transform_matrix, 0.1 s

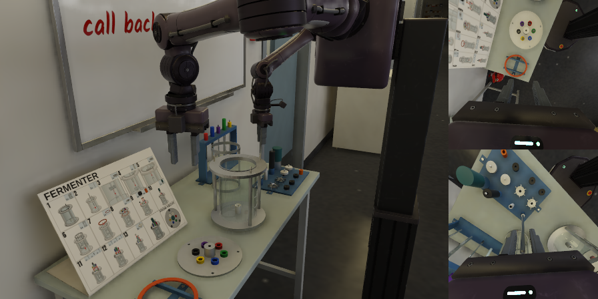R 402 -299 212, 0 0 -100, -66 75 0, 26. L 361 379 383, 0 0 -100, -98 -18 0, 40. Base. Camera -51 1050 691, 39 -85 -34, -91 -41 -2
right matrix: -0.754 -0.657 -0.003 0.402 -0.657 0.754 0.000 -0.299 0.003 0.002 -1.000 0.212; gripper: 0.026
left matrix: 0.176 -0.984 0.001 0.361 -0.984 -0.176 -0.002 0.379 0.002 0.000 -1.000 0.383; gripper: 0.040
base: 0.000 0.000 0.000

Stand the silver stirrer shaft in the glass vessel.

right matrix: -0.754 -0.657 0.002 0.403 -0.657 0.754 0.001 -0.299 -0.002 0.000 -1.000 0.202
left matrix: 0.176 -0.984 0.001 0.361 -0.984 -0.176 -0.003 0.380 0.003 0.000 -1.000 0.383
